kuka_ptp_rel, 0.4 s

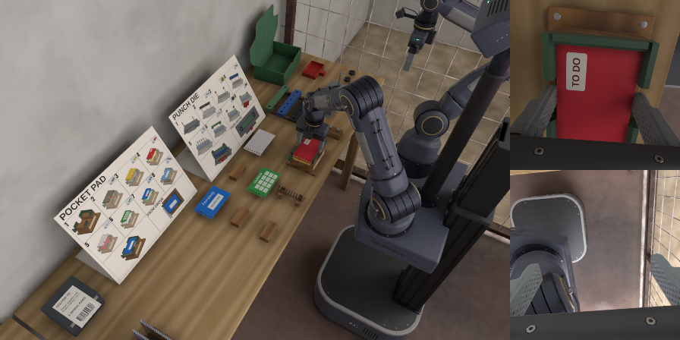R joints -13 -29 -5 105 -23 106 2, 201 -326 353, 0 0 -100, 0 -100 0, 110. L joints -37 43 -7 100 -16 49 133, 421 -7 78, 1 0 -100, -100 1 -1, 76. Torso joints 495. Base. Camera 76 1013 1196, 32 -56 -77, -87 -50 0

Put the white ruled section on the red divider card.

L: PTP_REL {A1 -0.03, A2 0.00, A3 -0.01, A4 -0.08, A5 0.04, A6 0.08, A7 -0.03}
L: GRIP(89.7)
